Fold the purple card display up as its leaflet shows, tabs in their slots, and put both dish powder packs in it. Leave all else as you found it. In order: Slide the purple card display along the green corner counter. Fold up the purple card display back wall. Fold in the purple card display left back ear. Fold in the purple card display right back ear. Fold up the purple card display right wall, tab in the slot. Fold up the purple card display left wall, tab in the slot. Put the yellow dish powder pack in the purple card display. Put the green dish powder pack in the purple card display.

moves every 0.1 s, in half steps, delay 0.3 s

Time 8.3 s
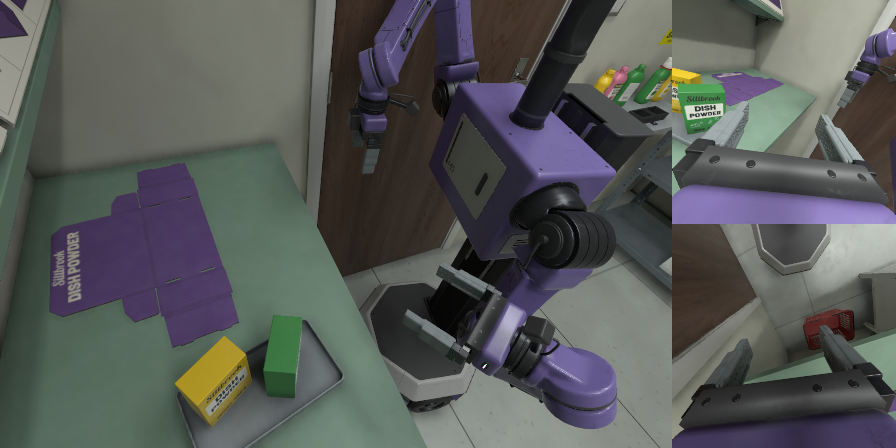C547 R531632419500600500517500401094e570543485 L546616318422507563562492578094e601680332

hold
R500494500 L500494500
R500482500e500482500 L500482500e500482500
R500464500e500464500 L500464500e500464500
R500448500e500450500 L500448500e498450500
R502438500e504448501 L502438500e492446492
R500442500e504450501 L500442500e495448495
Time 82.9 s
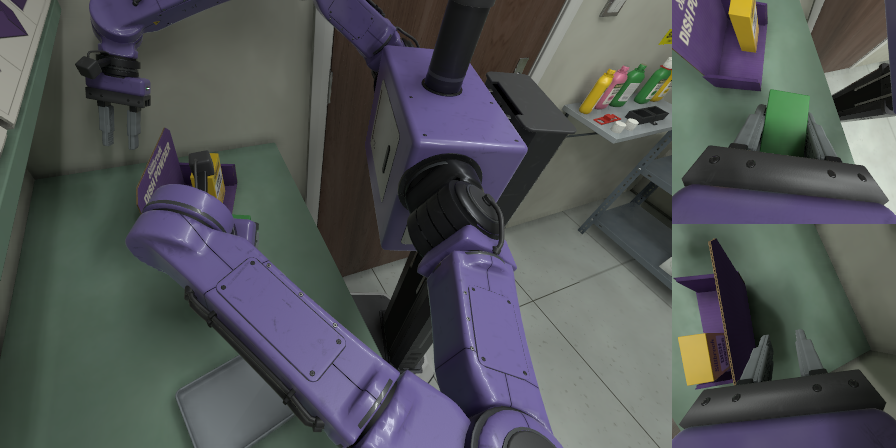C547 R406616393489590458402483491034e490544441 L472613337501579561600499498049e539583256

L427492602500492502500
L429498602502492500500
L435502599502492502500
L448504584
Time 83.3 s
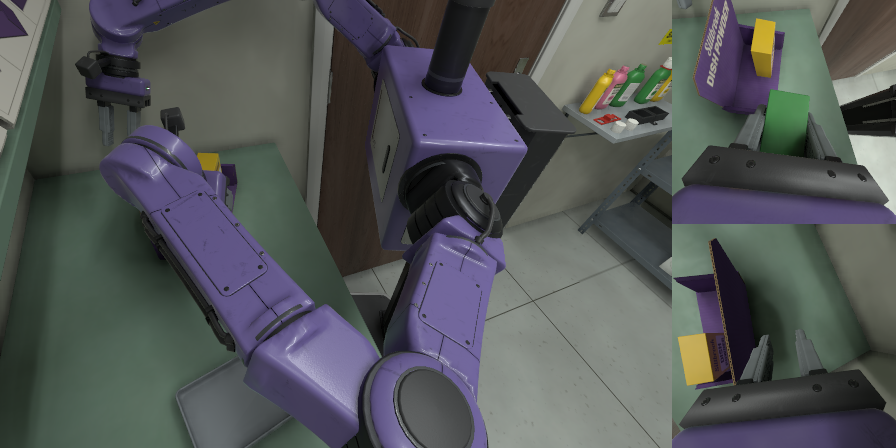C547 R406616393489590458402483491034e490544441 L459610355499579561600500502049e520575264

L466502563500496502500
L483500537
hold
hold
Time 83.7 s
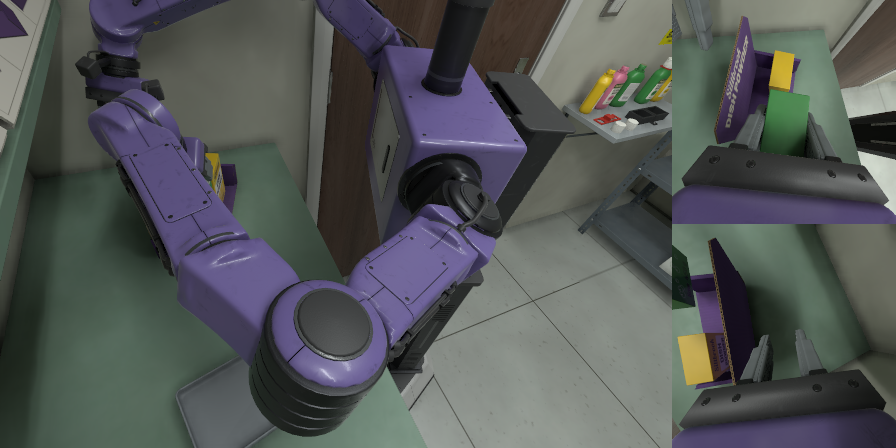C547 R406616393489590458402483491034e490544441 L447611372497579561600500506049e504571275

hold
hold
hold
L500522502
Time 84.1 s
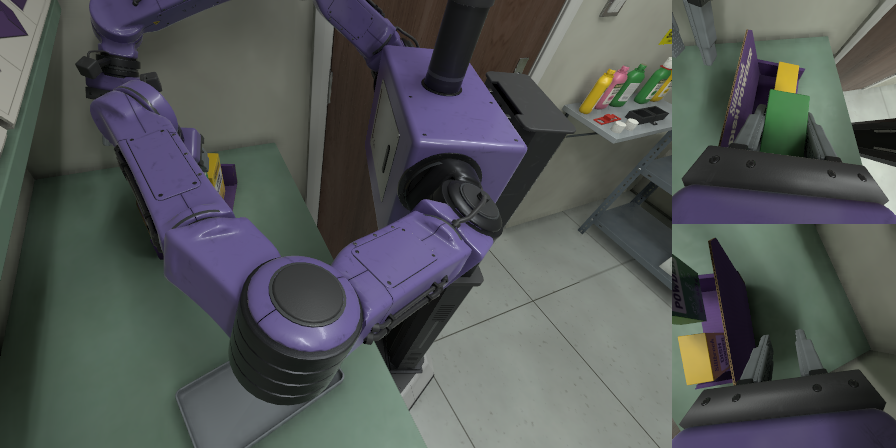C547 R406616393489590457402483491034e490544441 L445611377496579561600500507049e501570279

L500552504
L502586504
L502602504
L502598502500498500500
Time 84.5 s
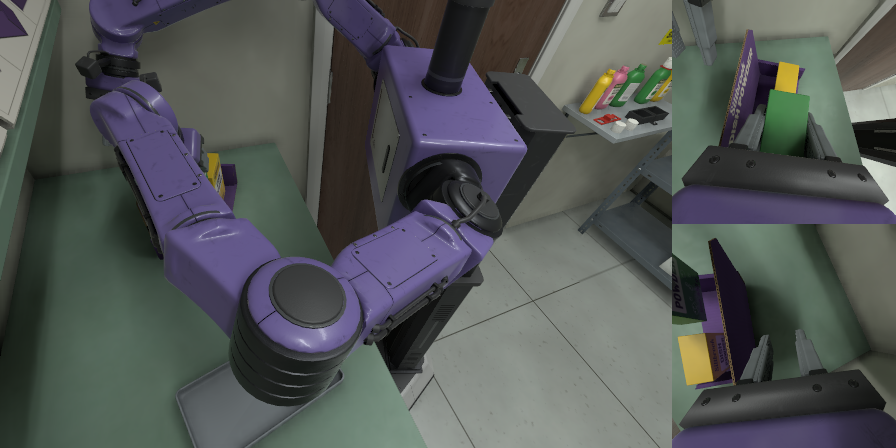C547 R406616393489590457402483491034e490544441 L445612377496579561600500507049e500570279

L502582502
L502558500
L502538500
L502520498
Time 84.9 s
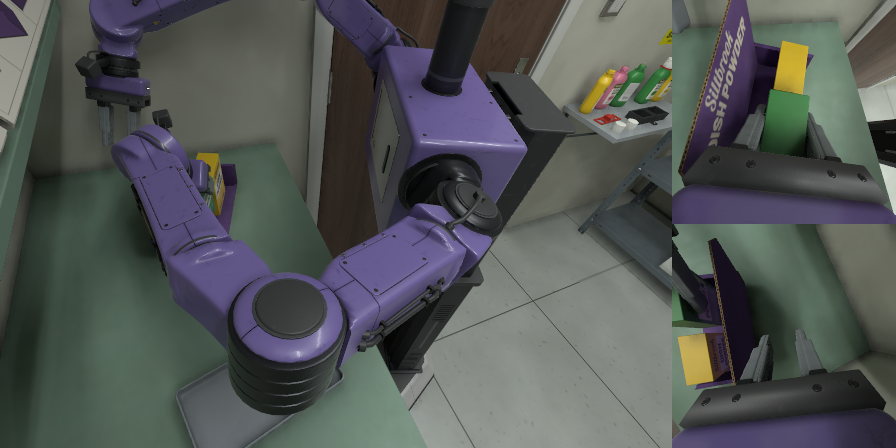C547 R406616393489590457402483491034e490544441 L444629378496579561600500507049e499577279

hold
hold
L502504500500500500521
hold
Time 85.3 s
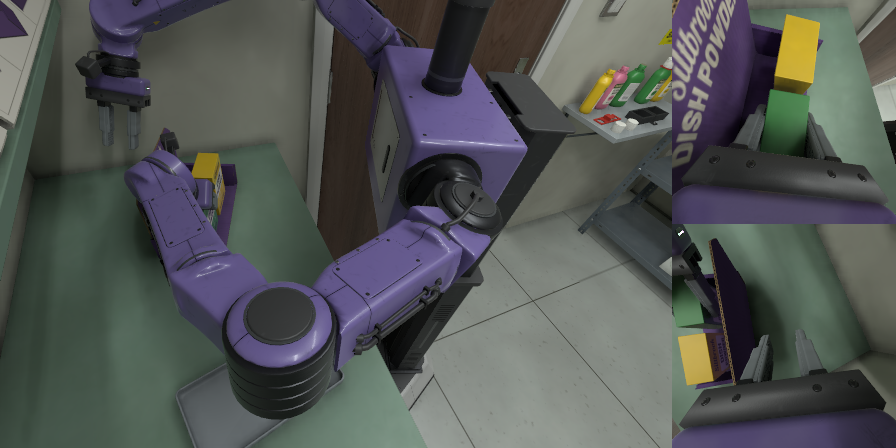C547 R406616393489590457402483491034e490544441 L444638378495579561600500508049e498580279

L500504500
hold
L500500500
hold
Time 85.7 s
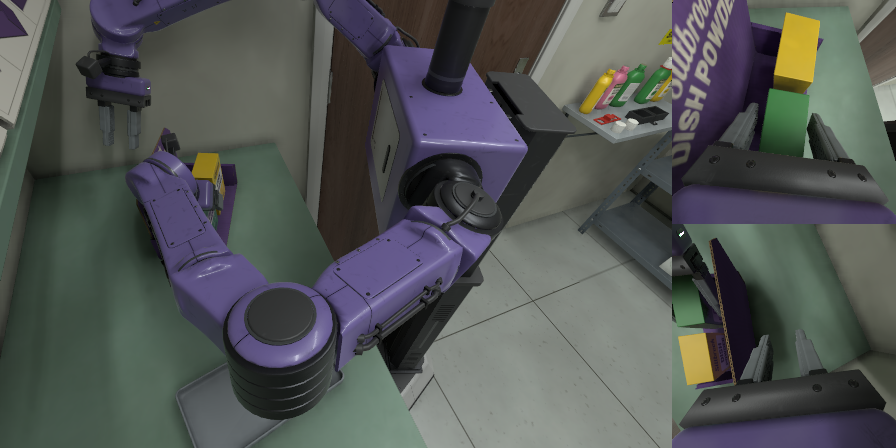C547 R406616393489590457402483491034e490544441 L445638378495579561600500508070e498580279

hold
L501476492
L502452482
L502422472
L505408462500500500510
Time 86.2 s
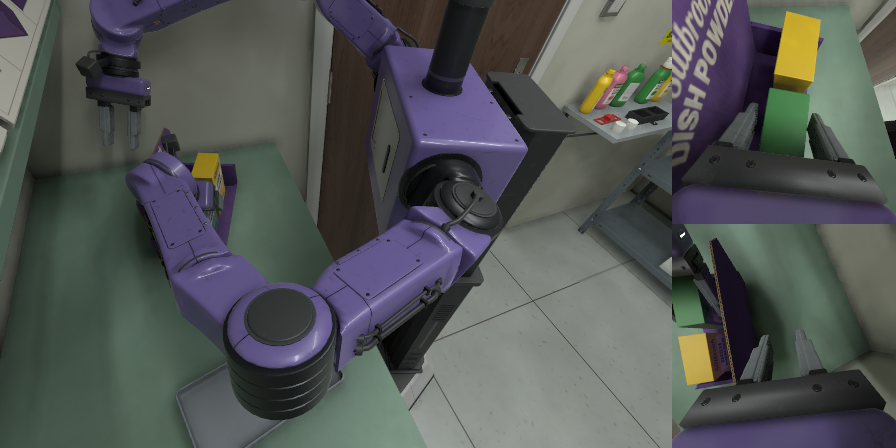C547 R406616393489590457402483491034e490544441 L445638378495579561600500508070e498580279

L515406447
L526416434500502498515
L533428427
L534436429500500498503
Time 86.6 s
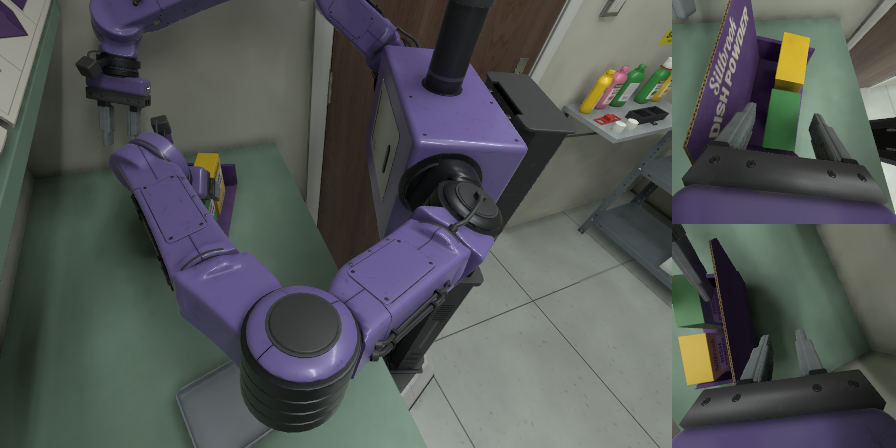C547 R406616393489590457402483491034e490544441 L445625373495579561600501508080e502576276

L527452442
L520468460
L510484479498502500500
hold
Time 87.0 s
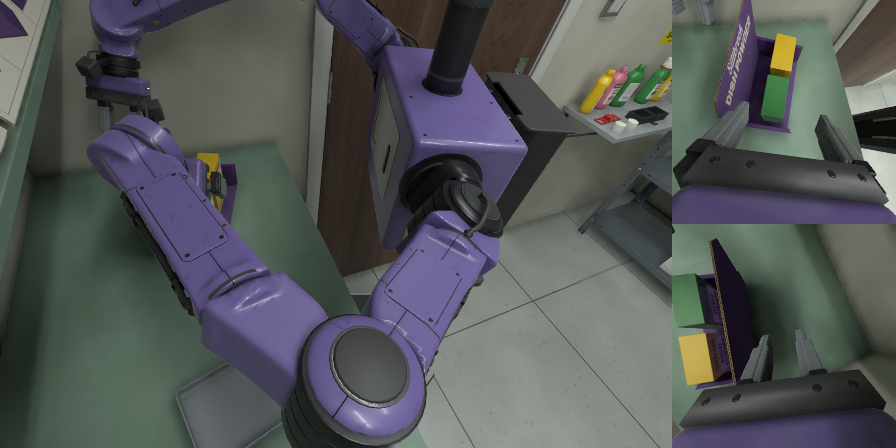C547 R406616393489590457402483491034e490544441 L451612360495579561600500508094e512574268

hold
hold
hold
R514480503500500496500 L505494492
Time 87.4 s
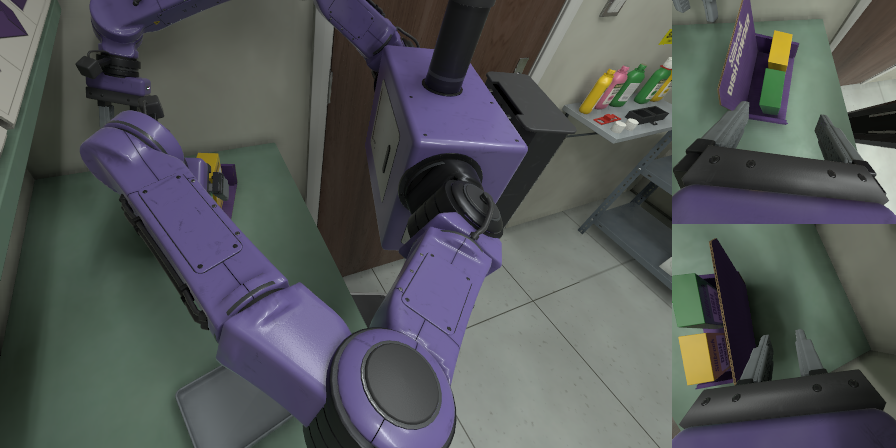C547 R406616393489590457402483491034e490544441 L453609356495579561600500507094e516573266

R530460507503502492508 L510490483
R549434512503504488500 L515484471
R565422516505508486522 L519482466
R578420521507514485500 L521480462
R586426524511518485522 L521480462
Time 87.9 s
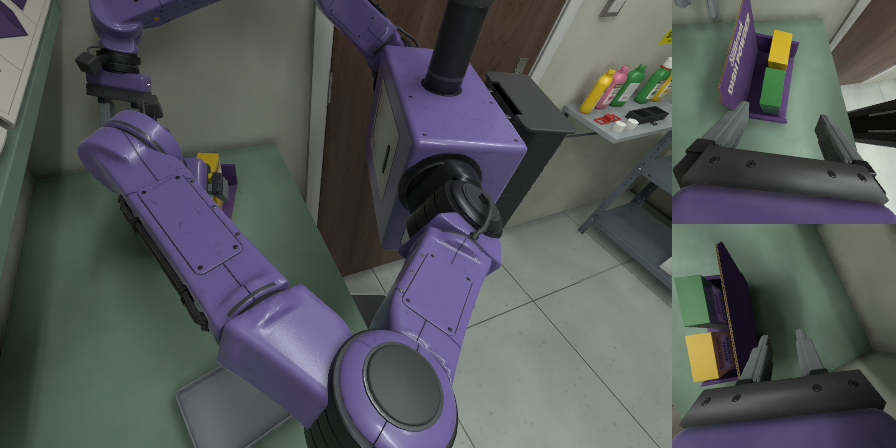C547 R408614394490590458401485492042e491542441 L453608355496579561600500507094e517573265

R588434524513520487500 L517482467
R586440522513520489508 L512486473
R569454518509516491500 L508490483
R549468514507512493500 L505492488
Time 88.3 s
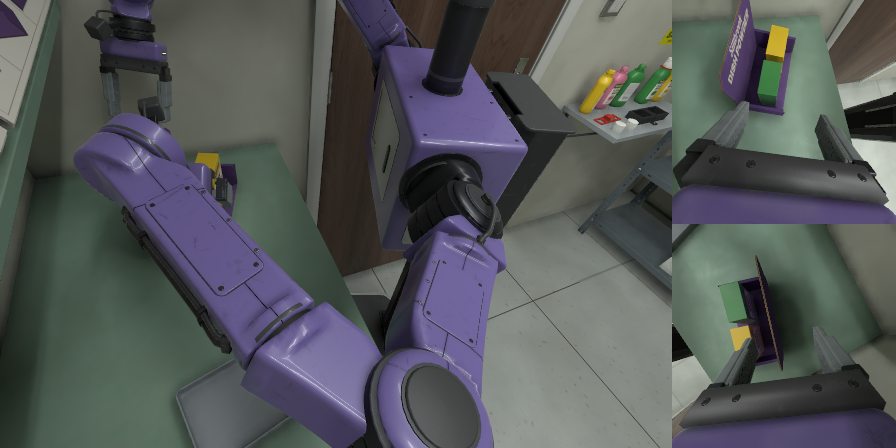C547 R421600397495592462400494499086e502532442 L456605348495579561600500507094e523574262

R525484508
R510494505502502496500 L500500498
hold
R500500500
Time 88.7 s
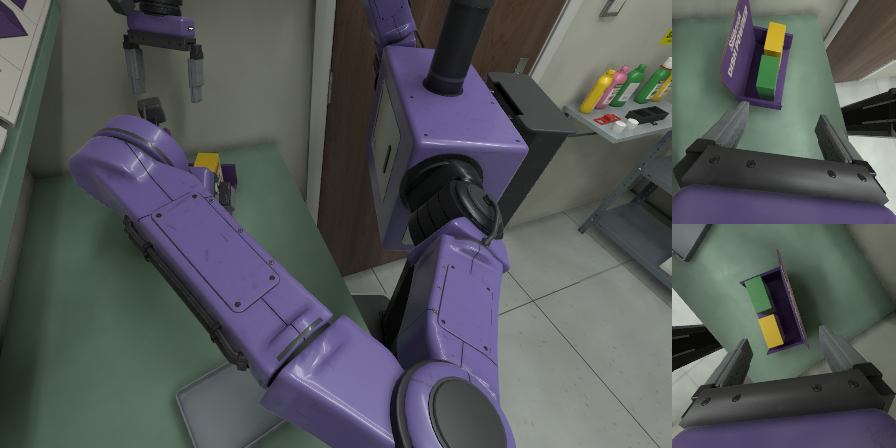C547 R434591400496595468400498509094e515524442 L458602344495579561600500507094e526575261

hold
hold
hold
hold
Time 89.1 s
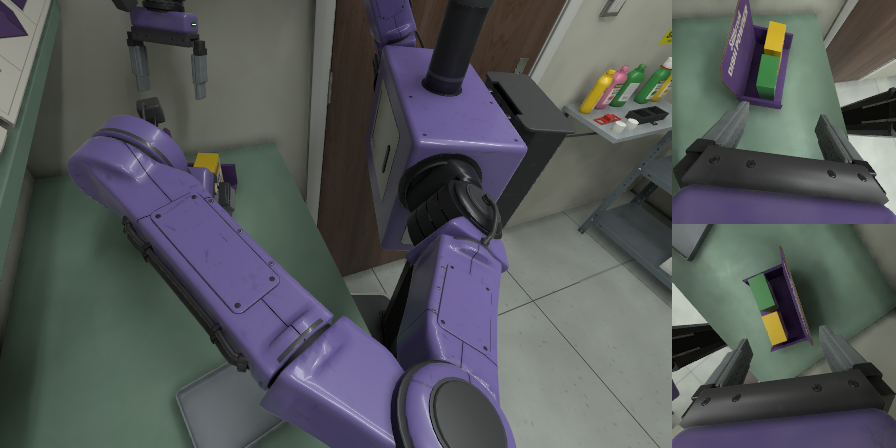C547 R435590401497595469401500510094e516523442 L458603344495579561600500507094e526575260

hold
hold
hold
hold
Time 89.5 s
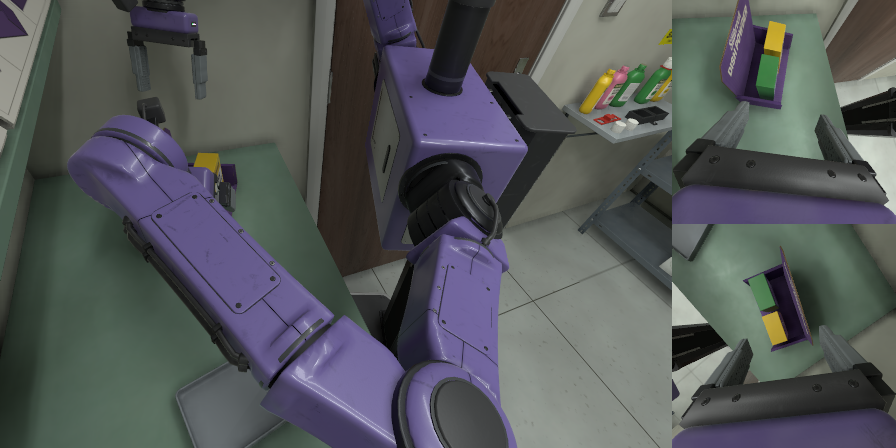C547 R435590401497595469401500510094e516523442 L458603344495579561600500507094e526575260

hold
hold
hold
hold
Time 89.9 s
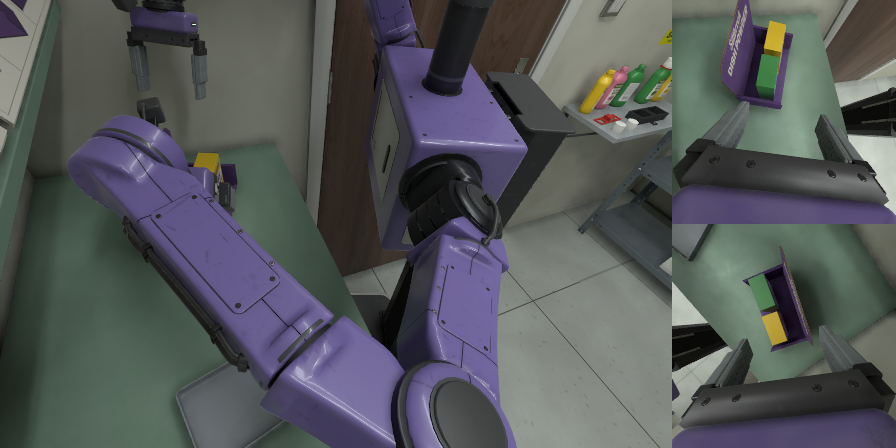C547 R435590401497595469401500510094e516523442 L458603344496579561600500507094e526575260

done
